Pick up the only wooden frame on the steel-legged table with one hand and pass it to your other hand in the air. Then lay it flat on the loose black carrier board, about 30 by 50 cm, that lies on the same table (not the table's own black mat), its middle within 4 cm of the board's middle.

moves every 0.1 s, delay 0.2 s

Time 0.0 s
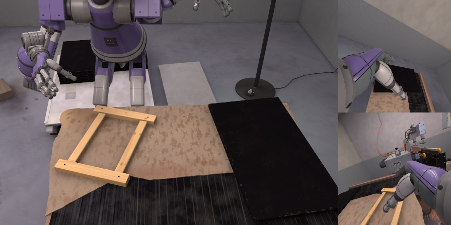C541 R417655472578552465474476406096t515488623i521606624m504606625r487607622e361700543 L537605505513555417406480472096t515512623i521394624m504394625r487393622e547594595

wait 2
Li501500500r500511501
Li502500500m501500500r500542494
Lm502500500r502564467
Li502500500r503553448
Lr503526454
Lr501503475
Lr500500491
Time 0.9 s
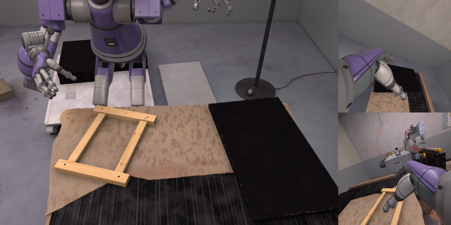C541 R417655472578552465474476406096t515488623i521606624m504606625r487607622e361700543 L537605505513555417406480472096t515512623i523395624m506394625r489456593e547594595

Lr500499496
Lr500500498
Ri501500500r500489501
Ri502500500m501500500r500458494
Rm502500500r502436467
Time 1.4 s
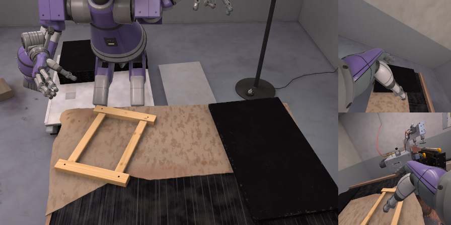C541 R417655472578552465474476406096t515488623i521606624m504606625r487607622e361700543 L537605505513555417406480472096t515512623i524395624m506394625r490460566e547594595

Rm502500500r503447447
Ri501500500r502475456
Rr501496477
Rr500499493
Ri500498501r500500495
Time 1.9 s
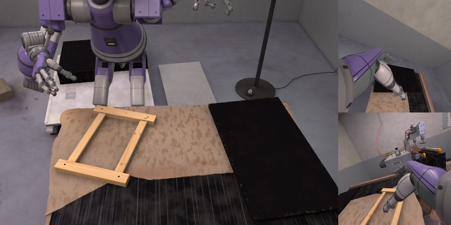C541 R417655472578552465474476406096t515488623i523605624m506606625r490540573e361700543 L537605505513555417406480472096t515512623i524395624m506394625r490460566e547594595

R502502495501500501500t500506501i500491501m500494500
R506505486501500502500t500511501i500486501m500488500
R510509473503501504500t500511501i500488500m500488500
R515513463506502507500t500506500i500497499m500490500
R517516457508502509500t500506500i500498500
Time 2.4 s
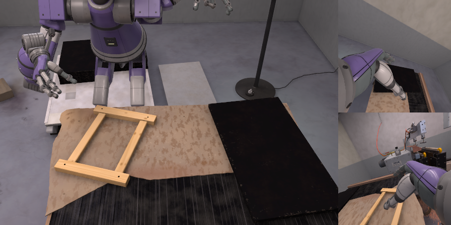C541 R418656468576554466475476406085t515496624i524594626m506598625r490540567e362700542 L537605505513555417406480472096t515512623i524395624m506394625r490460566e547594596

R519519454509502511500t500506500i500497500m500498500r500500499
R520521453509502512500t500515501i500492501m500495500r500500497
R521523455509502512500t500501500i500499500m500499500r500501500e514473469
R520526457508503511500i500502500r500500501e508471472
R518529457507503510500e507470475
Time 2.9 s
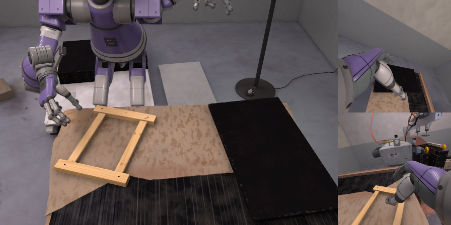C541 R428666445564572474475487404065t515508625i523587626m506589625r490540565e370690526 L537605505513555417406480472096t515512623i524395624m506394625r490460566e547594596

R518532462505502506500e507476481
R517536465e509484487
R514539472
R512537480500500500500
R510532488
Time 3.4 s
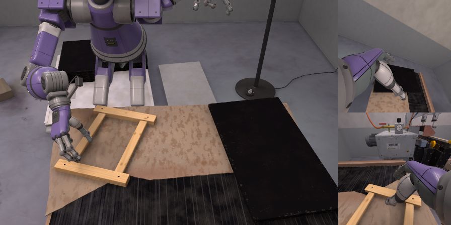C541 R437684425554582479474493404071t515504624i524590626m506590625r490540566e375677515 L537605505513555417406480472096t515512623i524395624m506394625r490460566e547594596

R506524493
R502514497
hold
hold
hold
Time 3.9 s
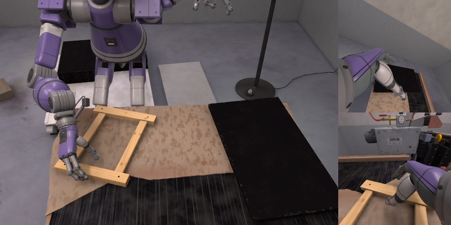C541 R440696420554582480474493404072t515504624i524590626m506590625r490540566e380679515 L537605505513555417406480472096t515512623i524395624m506394625r490460566e547594596

Rt500501500m500499500
R500502501t500506500i500496500m500495500
R500504501
R500505501500501500500t500505500i500496500m500495500
R500505502t500504500i500495500m500495500
R500506502
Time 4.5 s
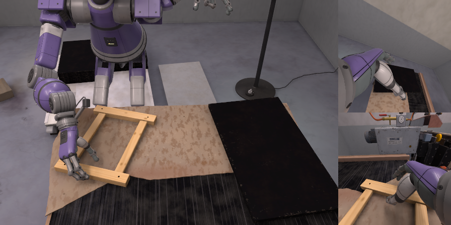C541 R440697421554582479474493404063t515508624i523587625m506586625r490540566e380680515 L537605505513555417406480472096t515512623i524395624m506394625r490460566e547594596

R500506501t500507500r500500499
R500507501t500501500
R500506501i500499500
R500506500
R500505500r500500501
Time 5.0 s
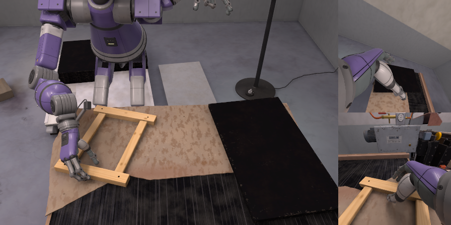C541 R440700421554582479473493404054t515514624i523583626m506582625r490540566e380681516 L537605505513555417406480472096t515512623i524395624m506394625r490460566e547594596

R500505500
R500506500
R500507500
R500500500
hold
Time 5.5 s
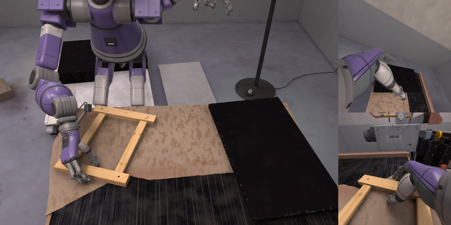C541 R440703421554581479473493404055t515512624i523582626m506582625r490540566e380682517 L537605505513555417406480472096t515512623i524395624m506394625r490460566e547594596

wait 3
Rr500501499
Rt500503500i500497500m500497500
Rt500505500i500495500m500495500
R499500500
Rt500504500i500495500m500495500r500499501
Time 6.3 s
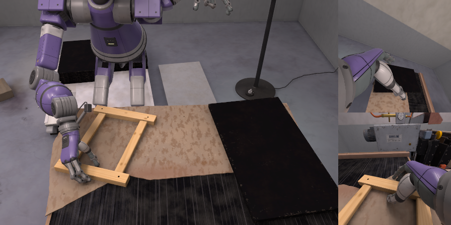C541 R440703421554582479473493404052t515513624i523581626m506580625r490541566e381682517 L537605505513555417406480472096t515512623i524395624m506394625r490460566e547594596

Rt500504500i500495500m500495500
Rt500504500i500495500m500495500
Rt500504500i500495500m500495500
Rt500504500i500495500m500495500
R500501501t500504500i500499500m501500500
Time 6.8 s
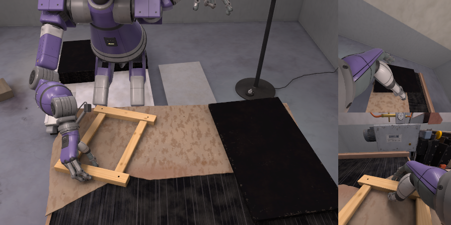C541 R440703421554582479473493404038t515519624i523573626m506573625r490540567e380682517 L537605505513555417406480472096t515512623i524395624m506394625r490460566e547594596

Rt500504500i500501500
Rt500506499i500495499m500496499r500500499
Rt501519495i499487497m499489496r500500497
Rt503531489i498482495m499483494
Rt503534488i498482495m499484494r500500497
